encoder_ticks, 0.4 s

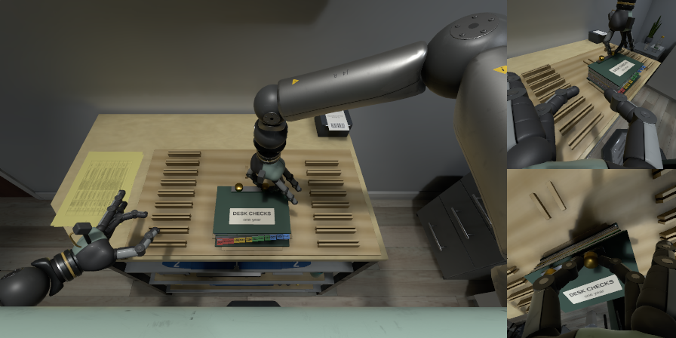R joints 98 11 -120 95 -60 5 -75, 495 -35 109, 0 0 -100, -37 -93 0, 19, tips 0 -20 145, 23 95 136, 0 17 146, -23 96 135. L joints 11 95 -87 128 37 19 136, 348 263 172, 66 -69 -30, -72 -69 0, 38, tips 0 29 144, 23 -101 130, 0 -27 147, -23 -102 129. Torso joints 830. Base. Head 0 55. Camera 126 3 725, 57 0 -82, 0 -100 0
3159,2174,680,3134,1361,2101,1198,19,0,-20,145,23,95,136,0,17,146,-23,96,135,2170,3131,1064,3510,2472,2265,3593,38,0,29,144,23,-101,130,0,-27,147,-23,-102,129,830,0,0,2048,2048,2673

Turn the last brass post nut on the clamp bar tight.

3115,2193,745,3122,1297,2067,1735,4,0,-2,138,23,90,140,0,-6,136,-23,89,140,2170,3131,1064,3510,2472,2265,3593,38,0,29,144,23,-103,129,0,-27,147,-23,-102,130,829,0,0,2048,2049,2673
